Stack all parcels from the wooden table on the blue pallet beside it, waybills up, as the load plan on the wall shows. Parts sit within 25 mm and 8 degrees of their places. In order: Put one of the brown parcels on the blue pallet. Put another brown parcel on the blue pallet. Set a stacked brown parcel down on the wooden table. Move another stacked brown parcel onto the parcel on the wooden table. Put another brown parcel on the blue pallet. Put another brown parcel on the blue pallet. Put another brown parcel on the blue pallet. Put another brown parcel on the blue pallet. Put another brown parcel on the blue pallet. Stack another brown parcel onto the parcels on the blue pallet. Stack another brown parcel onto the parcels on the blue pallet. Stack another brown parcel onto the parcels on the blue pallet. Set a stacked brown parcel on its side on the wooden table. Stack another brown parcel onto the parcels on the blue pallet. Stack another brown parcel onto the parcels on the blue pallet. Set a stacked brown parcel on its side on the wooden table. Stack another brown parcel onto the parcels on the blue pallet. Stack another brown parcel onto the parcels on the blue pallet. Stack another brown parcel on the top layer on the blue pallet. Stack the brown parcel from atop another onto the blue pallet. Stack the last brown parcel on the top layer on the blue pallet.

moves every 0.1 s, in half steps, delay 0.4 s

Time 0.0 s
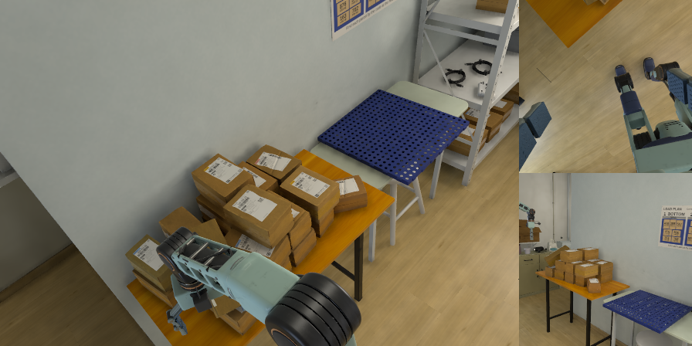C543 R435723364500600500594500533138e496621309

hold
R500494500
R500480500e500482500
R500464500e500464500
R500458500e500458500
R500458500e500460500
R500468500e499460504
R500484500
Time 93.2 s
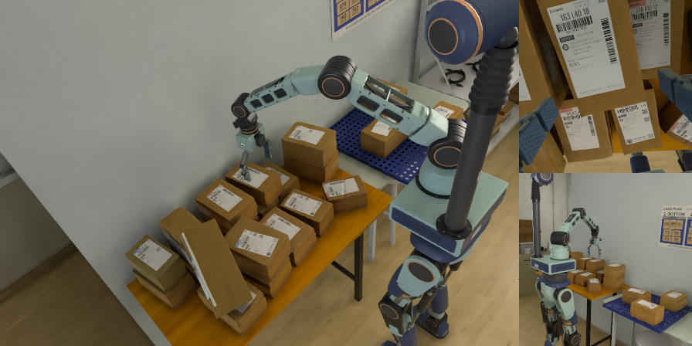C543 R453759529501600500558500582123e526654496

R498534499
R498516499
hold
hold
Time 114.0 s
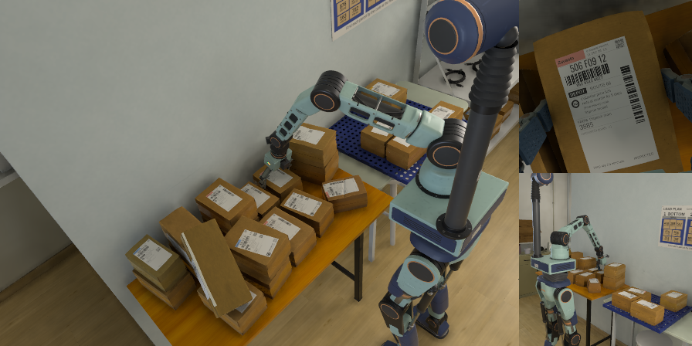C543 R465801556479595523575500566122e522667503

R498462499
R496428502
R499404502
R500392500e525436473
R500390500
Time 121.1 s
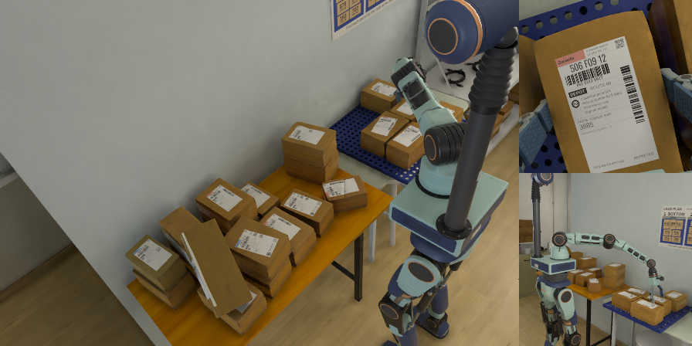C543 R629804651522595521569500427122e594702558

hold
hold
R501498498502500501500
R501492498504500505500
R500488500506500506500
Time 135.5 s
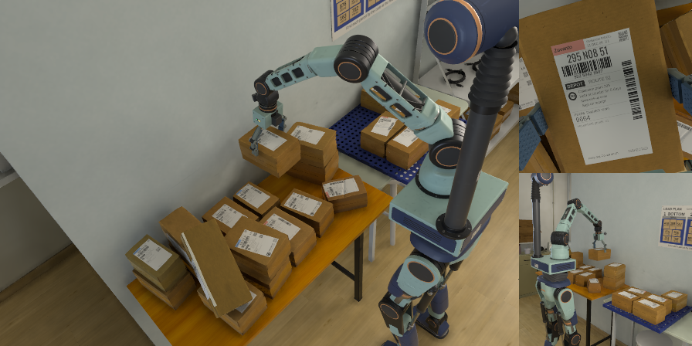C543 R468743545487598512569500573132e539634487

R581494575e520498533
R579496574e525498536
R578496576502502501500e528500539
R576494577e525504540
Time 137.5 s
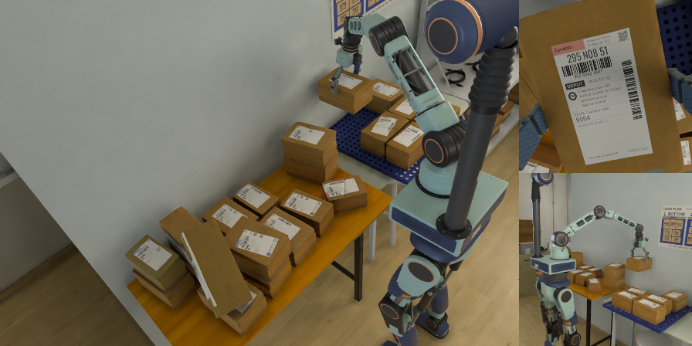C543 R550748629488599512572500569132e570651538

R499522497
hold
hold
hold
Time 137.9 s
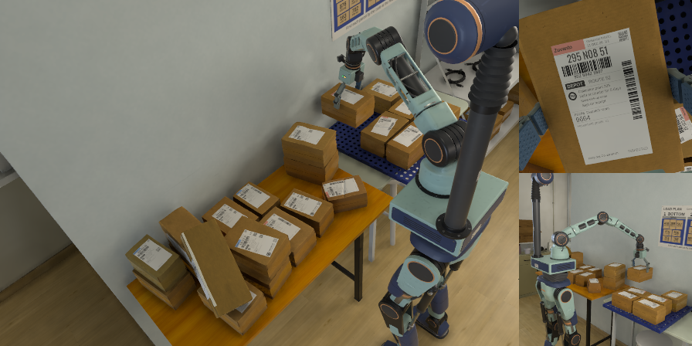C543 R551768631488598513572500569132e569661544

hold
hold
B500497500
B500491500
B500485500
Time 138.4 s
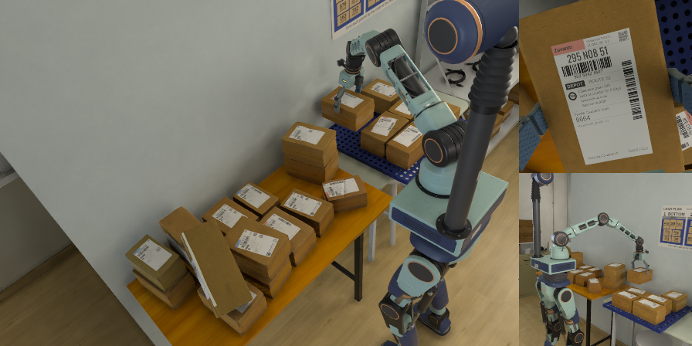C543 R551771631488598513572500569132e569662544

B500479499
B500474499
B500470499
B500467499
B500466499
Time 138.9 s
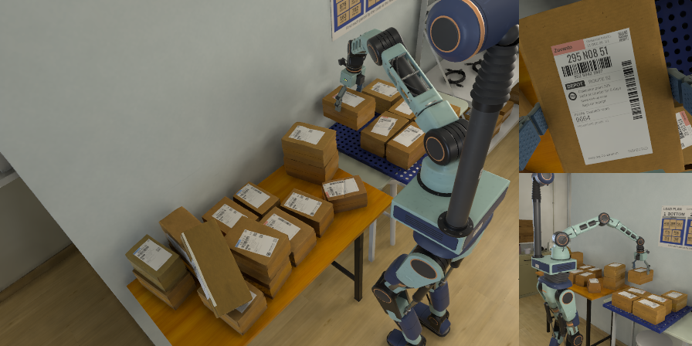C543 R553771633488598513572499569132e571662546

B500466499
B500466499
B500469499
B500471499
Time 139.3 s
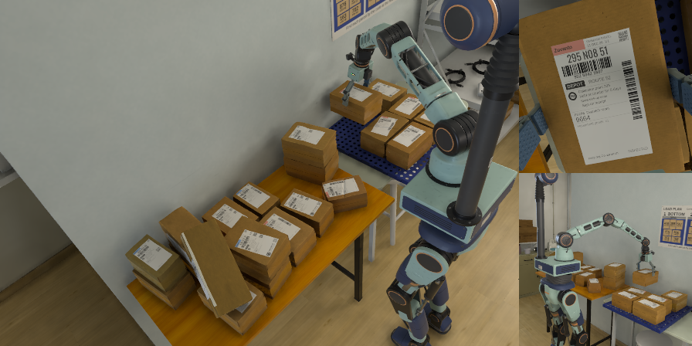C543 R563771642488598513573499569132e581662555

B500475499
B500480500
B500486500
B500492500
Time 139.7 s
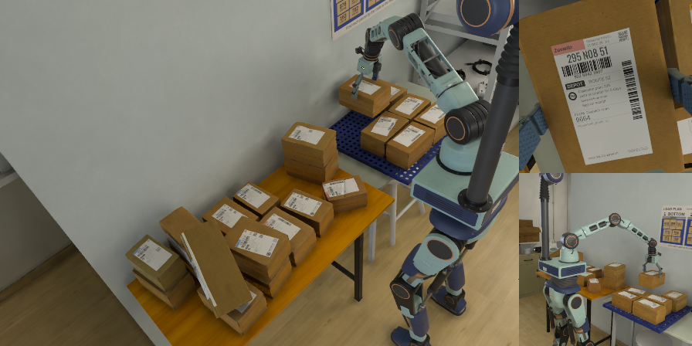C543 R575771653488598513573500568132e592662566

hold
hold
R485504510
R472514521
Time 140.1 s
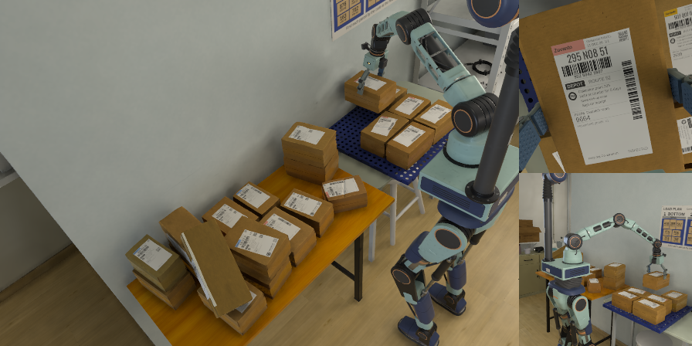C543 R581771659488598513573500568132e599662572

R471536518
R480554514500498500500
R493566505
R501570498
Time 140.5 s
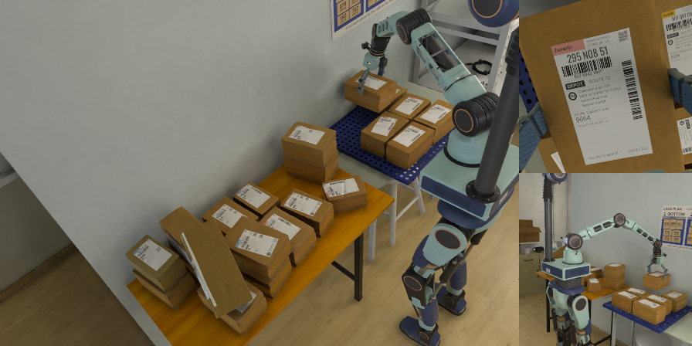C543 R581772660488598513573500568132e598664573

R505574496
R505570496
R505558496
R502546497
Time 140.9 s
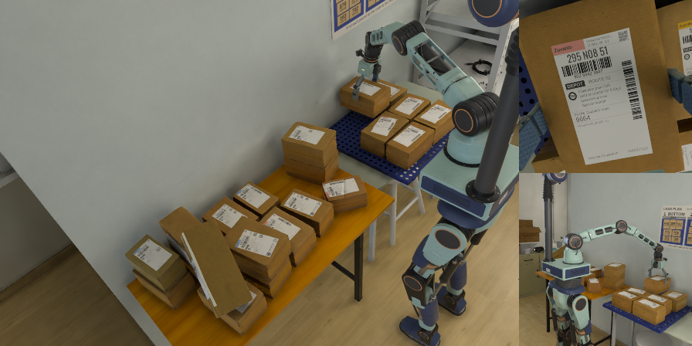C543 R576783664489599512572500569132e597675577

R501530498
R501520498
R500510500
hold
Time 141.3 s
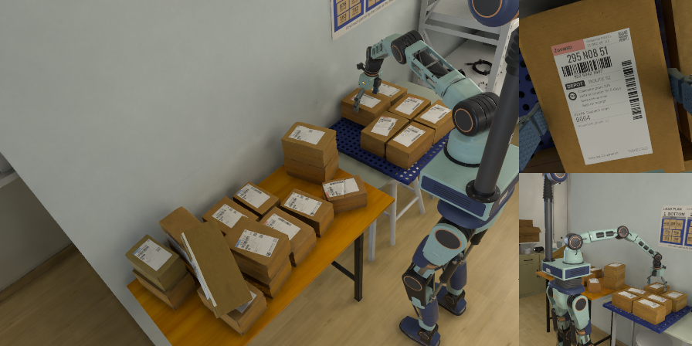C543 R577799663488599512572500569132e597685579

hold
R501502498500500500510
hold
hold
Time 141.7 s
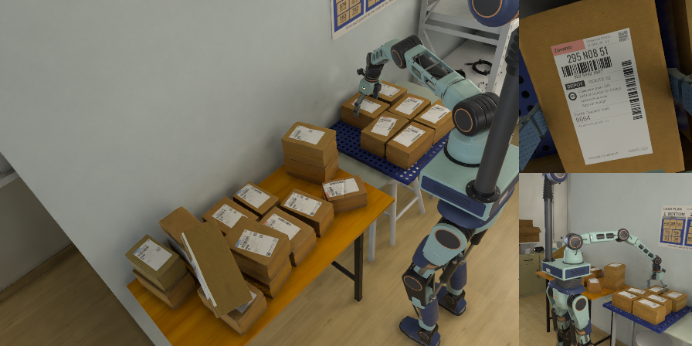C543 R577805663488599512572500569132e598689580

R500500500
hold
R500496500504500498500
R500490500506500494500
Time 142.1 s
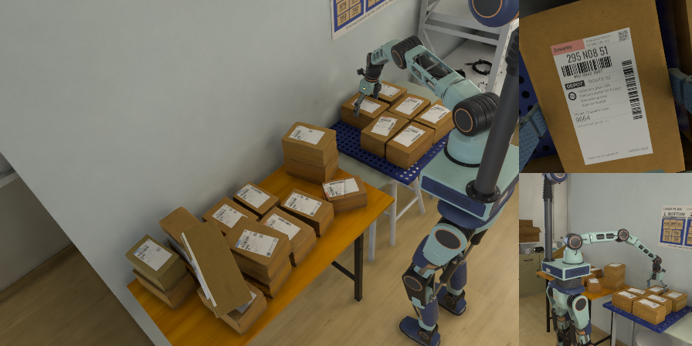C543 R577805662488599512572500569137e598689580

R498486499507500492500
R500486500507500492500
R500488500506500494500
R500488500506502494500
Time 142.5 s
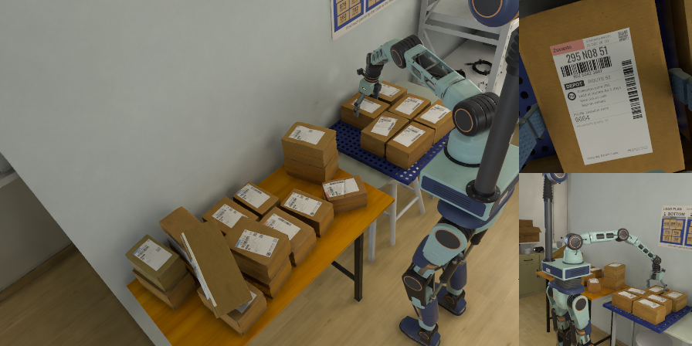C543 R577805662489598514572498569138e597688580

R502488501507502492500
R503490502506500494500
R511494509
R514496515501500498500
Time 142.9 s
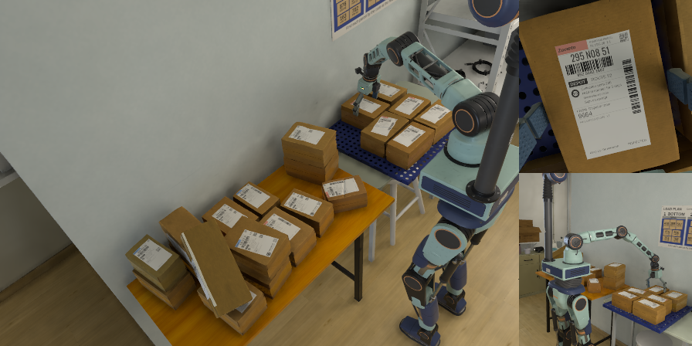C543 R577802663494598519572491569138e593684578

R510500510
R502500504
hold
hold
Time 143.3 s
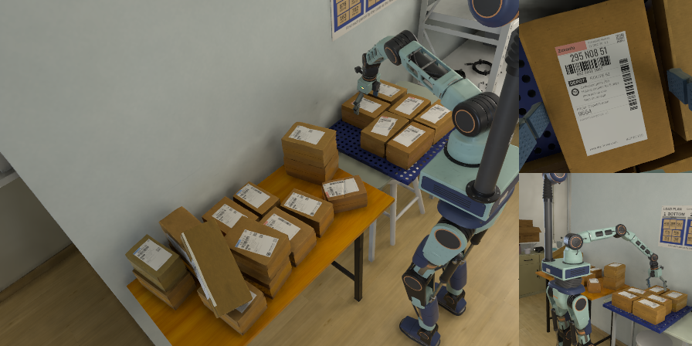C543 R579800664498598522572486568138e591682576

R499484497
R498466496
R497440498
R498420499
R499404497e496442479
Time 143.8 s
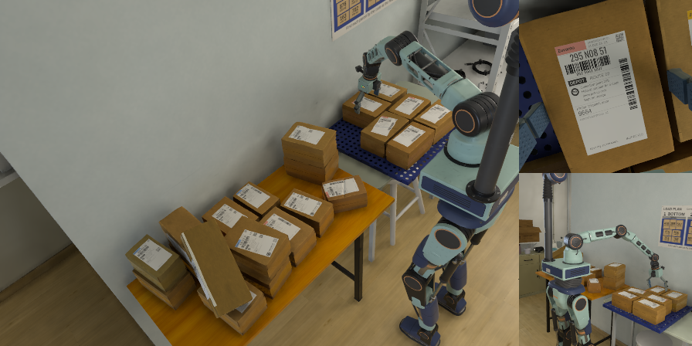C543 R579800665498598522572486568138e592683577

R498396496e494438474
R490402478
R478412458499498502500
R466434434
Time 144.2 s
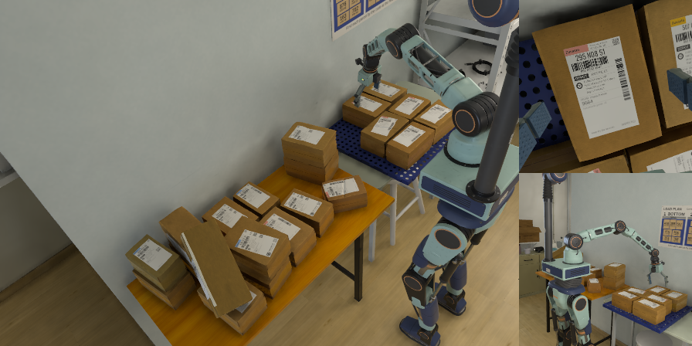C543 R579788664498597522572486568138e592674574

R459456419497498501500
R452474406497496501500
R452486403499496502500
R451492405499498502500
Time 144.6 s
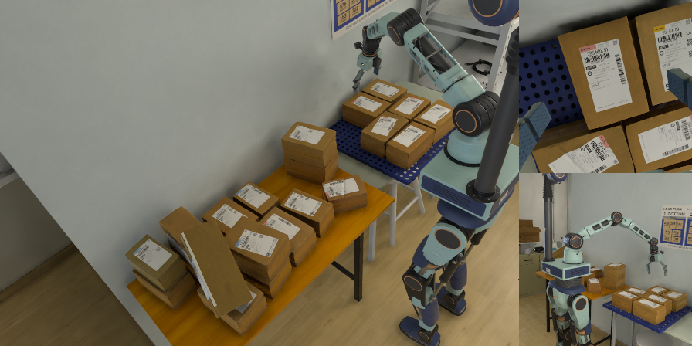C543 R576766659497597523572486568138e590657566

R451496405499498502500
R451498405497498501500
R452496403496496502500
R452496403e486472439
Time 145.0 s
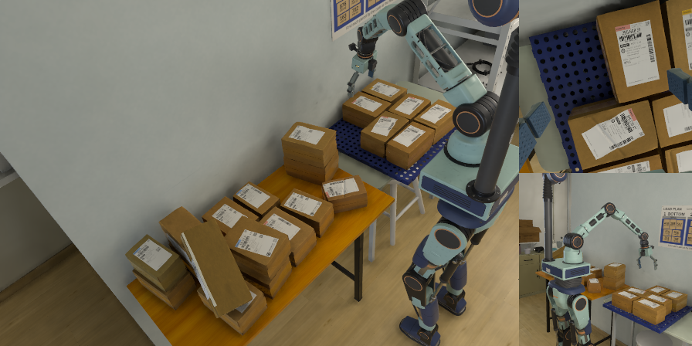C543 R567759640495597523570487570138e586643552

R452498406499498502500e485476438
R451498405499498502500e490478441
R452496403498496503500e492478442
R452496403e492480442
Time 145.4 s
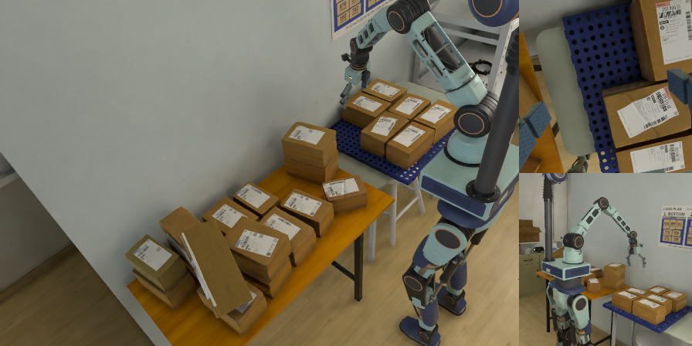C543 R556758619493597522569489571138e583634539

R449496404499498502500e493484443
R451498405499496502500e495488444
R452498403498496503500e495488444
R452496406
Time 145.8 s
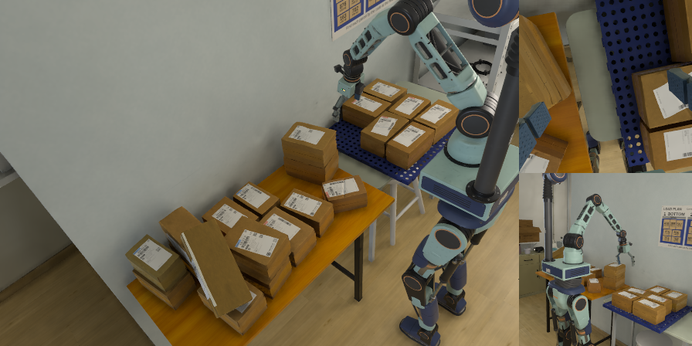C543 R545757598491597522568490573138e581629525

R450496402499498502500
R450498402499496502500
R452498403498496503500
R452496403498496503500
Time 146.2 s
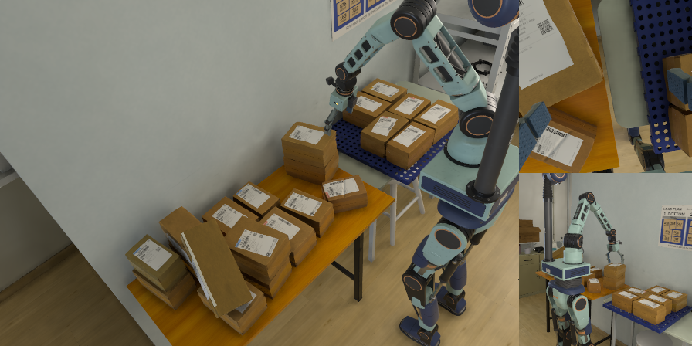C543 R535757576488597522567491574138e579625512

R452496406
R450496402499496502500
R451496405498496503500
R452496406
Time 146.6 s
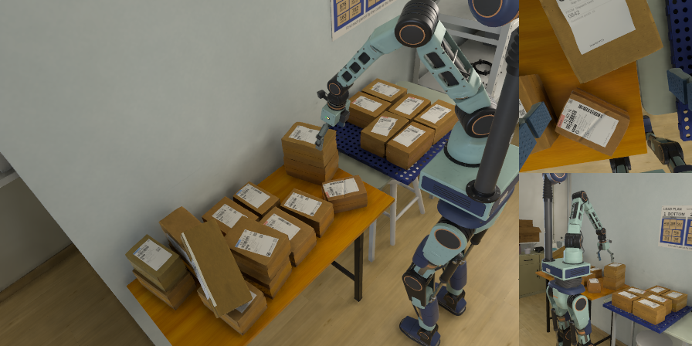C543 R524756555486597521565493575138e578624499

R452498403499498502500e496514442
R452498403499496502500e496516442
R451496405500496504500
R452496406
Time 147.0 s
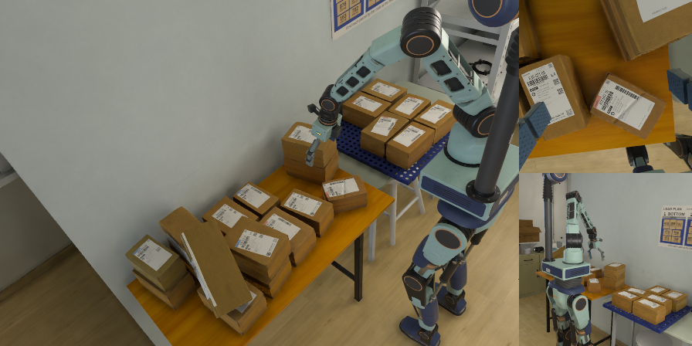C543 R513755534484597520564494577138e577625488

R453498404498496503500
R452496403
R452496406499496502500
R451496405500496504500
